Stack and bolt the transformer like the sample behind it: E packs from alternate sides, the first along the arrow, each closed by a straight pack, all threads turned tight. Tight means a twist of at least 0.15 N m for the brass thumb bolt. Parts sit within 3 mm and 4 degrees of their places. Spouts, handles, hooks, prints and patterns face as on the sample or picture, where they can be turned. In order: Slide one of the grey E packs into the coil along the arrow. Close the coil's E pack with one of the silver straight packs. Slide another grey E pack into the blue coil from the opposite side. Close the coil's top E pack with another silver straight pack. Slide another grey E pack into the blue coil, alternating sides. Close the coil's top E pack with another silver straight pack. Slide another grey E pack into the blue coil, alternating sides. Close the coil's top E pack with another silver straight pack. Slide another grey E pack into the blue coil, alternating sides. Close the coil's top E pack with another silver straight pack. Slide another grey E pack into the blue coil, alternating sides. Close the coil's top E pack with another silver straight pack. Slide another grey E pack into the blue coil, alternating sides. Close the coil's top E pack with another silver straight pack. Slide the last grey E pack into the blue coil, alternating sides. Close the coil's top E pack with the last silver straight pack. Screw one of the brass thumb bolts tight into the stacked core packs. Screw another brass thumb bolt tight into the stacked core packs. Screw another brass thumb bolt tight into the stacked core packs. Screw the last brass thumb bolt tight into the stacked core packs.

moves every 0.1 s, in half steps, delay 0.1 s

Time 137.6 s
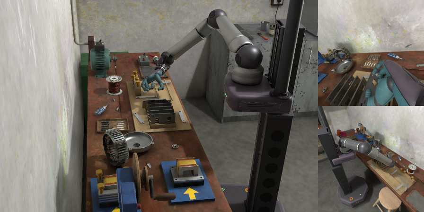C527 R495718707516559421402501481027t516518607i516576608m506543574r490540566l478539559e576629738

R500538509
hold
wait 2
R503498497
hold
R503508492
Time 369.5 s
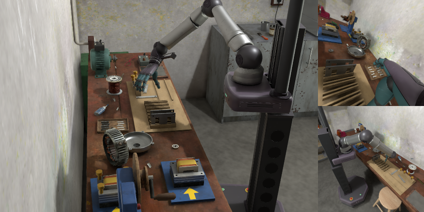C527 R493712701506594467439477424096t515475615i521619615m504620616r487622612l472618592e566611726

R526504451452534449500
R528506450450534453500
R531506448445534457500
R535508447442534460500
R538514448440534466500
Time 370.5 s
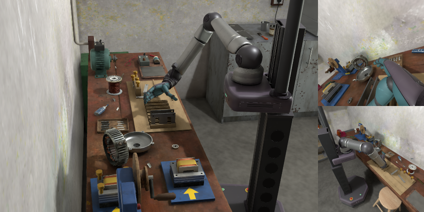C527 R506716680517528406403489479096t515472614i521621614m504622615r487622612l472618592e570633737

hold
hold
R503500497t500501501m500499501r500499501
R504506489t500503501m500499500
R506514480t500507503i500498501m500499500
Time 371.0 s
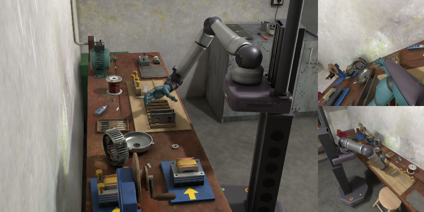C527 R506718681514522403402490483096t515472614i521621614m504622615r487622612l472618592e571638738

R507526464t500499500i500499501m500500501
R509538452t500498499m500500501
R509546452
R508548461
R507540477501502502500t500499500
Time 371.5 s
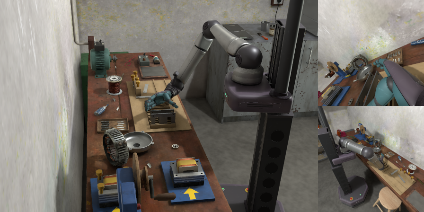C527 R507724674515522403402490483096t515474615i521620615m504621616r487621613l472618592e570643738

R505530487
hold
hold
R502500499
Rt500503502i500495504m500494504r500493505l500494505
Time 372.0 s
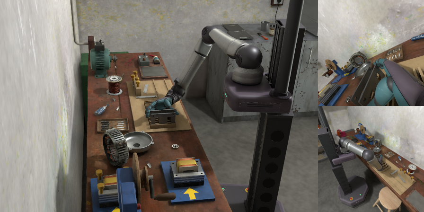C527 R508730671514522403402490484096t515473615i521620615m504621616r487621613l472618592e569649738

Rt500511506i500491506m500491506r500491506l500493506
Rt500505503i500499501m500499500r500495503l500496503
Rt500504501i499500499
hold
R501498502t500505502i500495502m500498501r500498501l499500500
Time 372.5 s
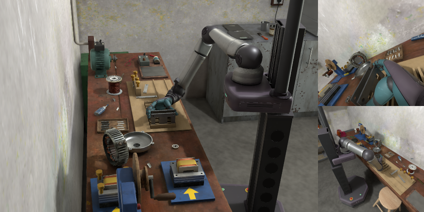C527 R508730671514522403402490484096t515478618i521618617m504617618r487614618l472609599e569649738

R500496504t500504502i500494503
R500488504t501505503i500494503m500497502e494482496
R503480501t501507502m500498501r500498501l500501499e497476497
R501480497t502509503i500494502m500498501e499478498
Rt502510503i500493503m500497501r500498501l500501499e503490501
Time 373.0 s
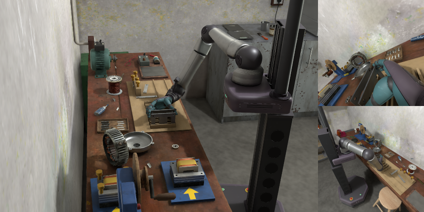C527 R508729672513522403402490484096t513481619i521614619m504615620r488612619l472607601e569647738

Rt501510503m500497501
Rm500496501l499502499
R502498499i500499501m501495502r501496501l499502499
Ri500499501m501494502r502494502l499501499
R502500499m501493502
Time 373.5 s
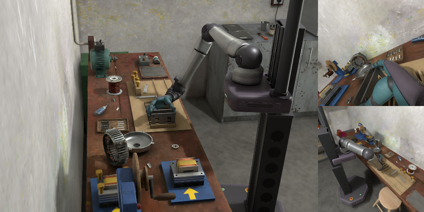C527 R508728671514522403402490484096t514487621i521607622m503615620r486614618l472606601e569646738

R502502499t499504501i500499500m501494502r501495501
Rt499501501i500500499m500498501r500499501
Rt500499499i500502499m500501499r500501499l500501499
Rt500498498i500505498m500504497r500503498l500504498
R502500499t501497498i500507497m500505496r500504497l500506496
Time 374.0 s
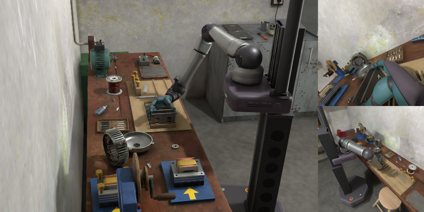C527 R508728672514522403402490484096t514485621i521607622m504616620r486615618l472606601e569646738

Rt500489495i500509495m500506495r500507495l500511492
Rt501490495i500508495m500502498r501505496
Ri500506497
Rt500497498i500503498
Ri500502499
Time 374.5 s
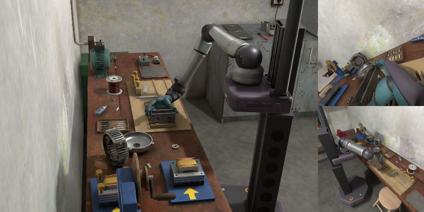C527 R508728672514522403402490484096t515474615i521619616m504621615r487622612l472616593e569646738

R501500497r500499500
R499508494
R498516492
R498516492
hold
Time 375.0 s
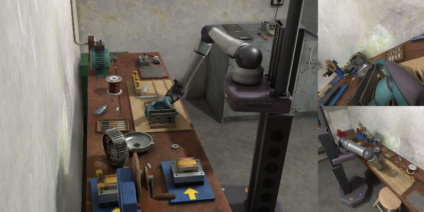C527 R507730671514522403402490484096t515473614i521620615m504621616r487621612l472617593e568648738

hold
hold
R499498498m500500501r500500501l500501499
Rt501503502i500494504m500495504r500495504l500495505
Rt501511507i500490507m500491507r500491506l500496504
R501498497t500506503i500498501m500500499r500495503
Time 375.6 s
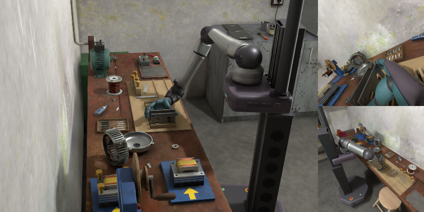C527 R507731670514522403402490484096t515475616i521618617m504618618r487619615l472613596e568649738

Rt500506501i500499499m500502497
Rt500503500
R501498502t500504502i500496502m500499501r500498502l500497502
R502496504t500503502i500495503m500498502
R502494504t500504502i500495503
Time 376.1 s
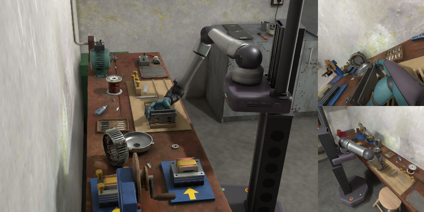C527 R507731671514522403402490484096t515480618i521616617m504618618r487614618l472611598e568649738

R503490501t501506502i500494503m500497501r500498501
R502484499t501508503i500493503m500497501l500499501
R501480497t502509503m500497501
Rt503510503i501492503m500498501r500499500
R502490499t503510503i501491503m500498501r500498501l500499501
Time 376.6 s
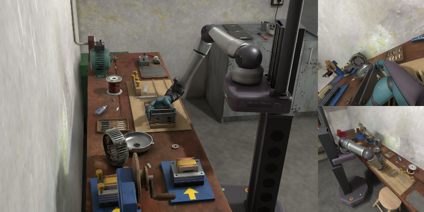C527 R507728671513522403402490484096t513482619i520615619m504614620r487612619l472609599e568647738

Ri501491504r500497501
hold
Ri501490504r500496501
R501494497
R501472497
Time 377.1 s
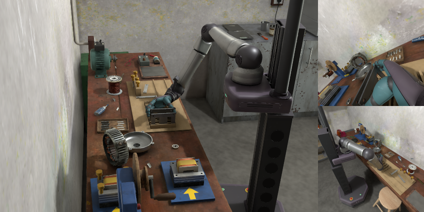C527 R507728671514522403402490484096t515483620i520615618m504613620r487611619l472608600e569646738

R500452500503500501500
R499452512510500502500
R496468526517498503500
R492484545526500504500t500507502m500498501
R486496561533500505500
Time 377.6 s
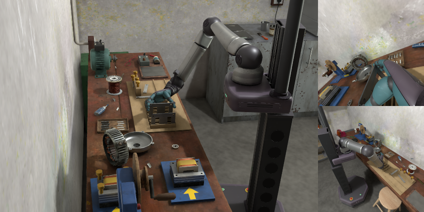C527 R506721674514528405402490483096t515483620i520615618m504613620r487611619l472608600e570638738

R483502569540500506500
R485508568543500507500
R488512556545500506500
R493516538545500506500
R498518514545500506500
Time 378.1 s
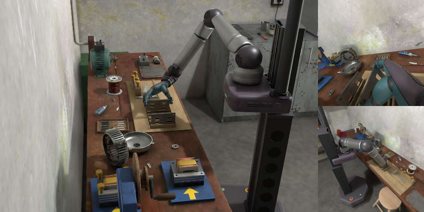C527 R502724688512556418402491480096t515483620i520615619m504612621r487611619l472608600e570627735

R498518496545500508500
R501516484545500508500
R503514479547500507500
R505514478547500507500t500507502i502490504m499499500r499496502
R506514480545500508500
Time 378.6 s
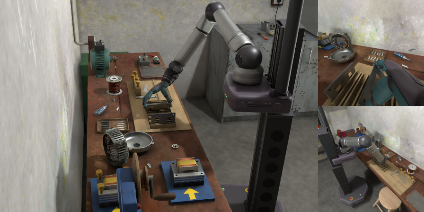C527 R502729688508581442403493477096t515483620i520615619m504612621r487611619l472608600e571618732

R505514482545500506500
R503514483545500506500
R503516483545500506500
R504520485545500508500
R506520489545500508500i498492503m501498501r502496501e539570537
